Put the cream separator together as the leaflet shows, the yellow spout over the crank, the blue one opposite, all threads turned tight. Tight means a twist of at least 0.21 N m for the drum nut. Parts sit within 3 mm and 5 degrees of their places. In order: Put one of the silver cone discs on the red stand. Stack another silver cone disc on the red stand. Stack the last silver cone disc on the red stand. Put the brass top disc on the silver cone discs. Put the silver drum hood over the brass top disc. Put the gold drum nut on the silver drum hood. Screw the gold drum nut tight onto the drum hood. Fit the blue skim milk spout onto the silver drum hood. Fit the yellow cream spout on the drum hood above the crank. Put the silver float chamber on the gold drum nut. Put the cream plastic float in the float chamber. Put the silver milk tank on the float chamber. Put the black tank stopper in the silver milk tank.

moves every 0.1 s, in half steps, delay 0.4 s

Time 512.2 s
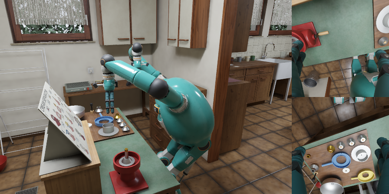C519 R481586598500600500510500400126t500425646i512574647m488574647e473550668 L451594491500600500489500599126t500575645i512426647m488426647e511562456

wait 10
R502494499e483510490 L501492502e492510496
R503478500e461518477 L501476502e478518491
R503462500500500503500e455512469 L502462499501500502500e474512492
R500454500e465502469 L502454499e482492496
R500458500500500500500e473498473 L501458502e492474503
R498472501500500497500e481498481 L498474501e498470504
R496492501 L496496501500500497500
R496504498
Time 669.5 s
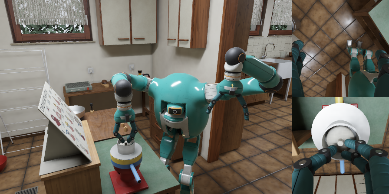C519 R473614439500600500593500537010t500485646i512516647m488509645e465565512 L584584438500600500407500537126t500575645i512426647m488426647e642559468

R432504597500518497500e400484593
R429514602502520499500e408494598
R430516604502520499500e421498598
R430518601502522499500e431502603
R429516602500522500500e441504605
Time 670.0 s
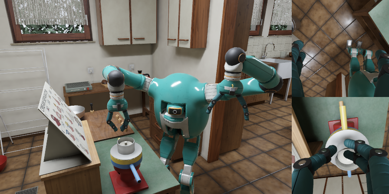C519 R462607455500600499596500527012t500485646i512515647m488513646e450557525 L584584438500600500407500537126t500575645i512426647m488426647e642559468

R429518602501522502500e451508606
R427518603503524500500e458516605
R429518602502526499500e467518606
R429516602502526499500e476518609
R429516602502526499500
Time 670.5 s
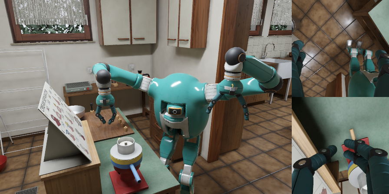C519 R443612483500600499600500507012t500485646i512514647m488513646e429557553 L584584438500600500407500537126t500575645i512426647m488426647e642559468

R429516602502526499500
R429516602500526500500
R429516602501526502500
R429518602501526502500
R429518602500526500500
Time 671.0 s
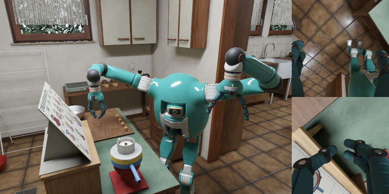C519 R424617511500600499599499483012t500485646i512514647m488513646e420562583 L584584438500600501407500537126t500575645i512426647m488426647e642560468

R429518602502526499500
R429518599502526499500
R427520601501526502500e523526562
R429520602501526502500
R430520601500524500500
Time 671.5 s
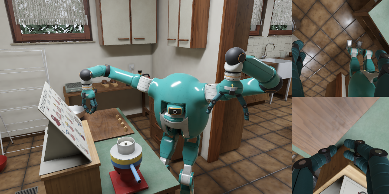C519 R405621539500600499591499459012t500485646i512514647m488513646e423570609 L584584438500600500407500537126t500575645i512426647m488426647e642560468

R429522602500524500500
R427524601501522502500
R427526601501522502500e513512521
R429526602501520502500e507512512
R429528599501520502500e500506503
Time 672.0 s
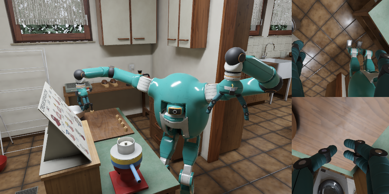C519 R386627567501600499579499439012t500485646i512514647m488513646e429575626 L584584438500600500407500537126t500575645i512426647m488426647e642559468

R432528597501518502500e494502495
R436528592501514502500
R444524576501512502500
R455518560501510502500
R466514545
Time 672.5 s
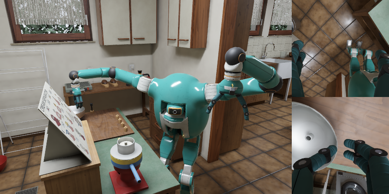C519 R367634595501600499566499424012t500485646i512514647m488513646e432577630 L584584438500600500407500537126t500575645i512426647m488426647e642560468

R476510532
R489506515
hold
R500500500
hold
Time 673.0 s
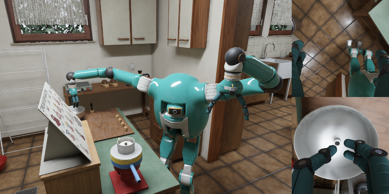C519 R355639613500600499559499419012t500485646i512514647m488513646e428577625 L584584438500600500407500537126t500575645i512426647m488426647e642559468

R497502500t500496500i500503500m500505501
R492510496t500490500i500509500m500510501
R485520489
R479532485m500507500
R478540484
R482546489
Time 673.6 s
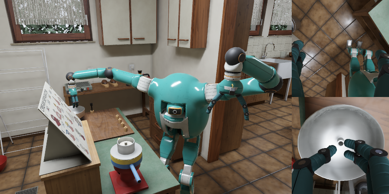C519 R354640614500600500559500419015t500483646i512515647m488515646e427577623 L584584438500600500407500537126t500575645i512426647m488426647e642559468

R485550493
R493556498
R498556497
R500544500
R500532500
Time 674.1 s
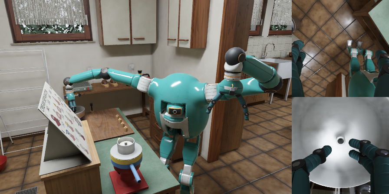C519 R349650611500600500559500420031t500475646i512523647m488523647e422575612 L584584438500600500407500537126t500575645i512426647m488426647e642559468

R500516500
hold
hold
Rt500505500i500495500m500495500
R502498499t500513500i500487500m500488500
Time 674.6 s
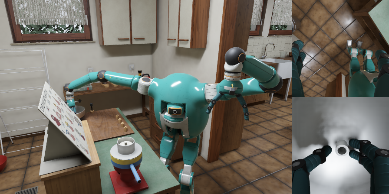C519 R348662610500600500559500420031t500475646i512523647m488524647e418579603 L584584438500600500407500537126t500575645i512426647m488426647e642559468

Rm500488500
Rt500504499i500497499m500497499
Rt500508496i500494497m500495497
Rt500515492i500489494m500490495
R499498498t500519491i500485494m500486495
R499482498t500512495i500490496m500491497e504496512
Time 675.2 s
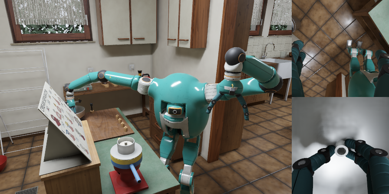C519 R348661610500600500559500420015t500483647i512516648m488515647e419579603 L584584438500600500407500537126t500575645i512426647m488426647e642559468

R503462498m500491497
R511438492502496499500
R522424479499492498500t500513494i500489496m500490496
R536422464499490498500t500515494i500488496m500488496
R549424452500488500500t500517493i500486495m500486495
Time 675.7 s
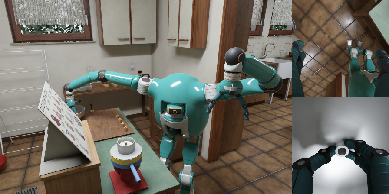C519 R348659610500600500559500420013t500485645i512515646m488515646e419578604 L584584438500600500407500537126t500575645i512426647m488426647e642559468

R563430437501484502500t500517492
R578440423501482502500
R586448414500480500500i500486494
R589454412499480498500
R591458411500478497500
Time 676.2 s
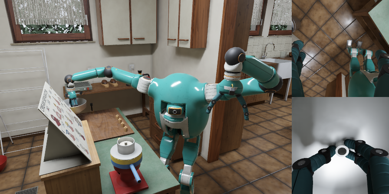C519 R357640601500600500566500425012t500485645i512515646m488515646e427574621 L584584438500600500407500537126t500575645i512426647m488426647e642559468

R591460411500476497500
R590458409500476497500
R590458409498476497500
R590458409498474497500
R591458411500474497500
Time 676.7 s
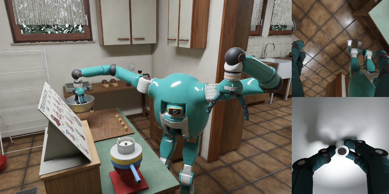C519 R380627578499600501579501439012t500485645i512515646m488515646e433572630 L584584438500600500407500537126t500575645i512426647m488426647e642559468

R591458411500474497500
R589458412499474498500
R589458412499474498500
R589458412499474498500
R589456412500474500500
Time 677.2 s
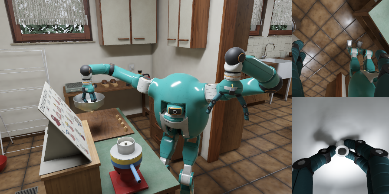C519 R404616554499600501591501458012t500485645i512515646m488515646e429570624 L584584438500600500407500537126t500575645i512426647m488426647e642559468

R588456413500474500500e481478400
R586458412500474497500e491470393
R585460410499476498500e500468388
R585466406500476500500e509470384
R581472401500476500500e518474380
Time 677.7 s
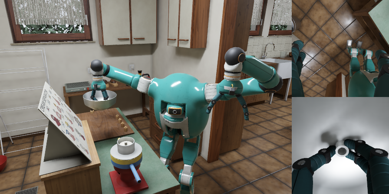C519 R428605529499600500598501482012t500486645i512515646m488515646e422567603 L584584438500600500407500537126t500575645i512426647m488426647e642559468

R575478396499476498500e528478380
R569484392499476498500e538482383
R566494387500478500500e548488383
R561500383498480501500e556494387
R551508380497480500500e562502392
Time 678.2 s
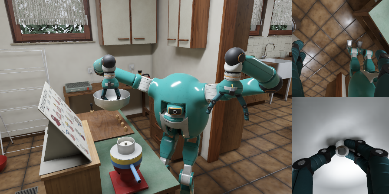C519 R450596503500600501600500505012t500486645i512515646m488515646e422559572 L584584438500600500407500537126t500575645i512426647m488426647e642560468

R543518379497480500500e569510397
R536526380498482501500e578516400
R528530383498484501500e586520407
R520532396497488500500e584522421
R512530415497490500500
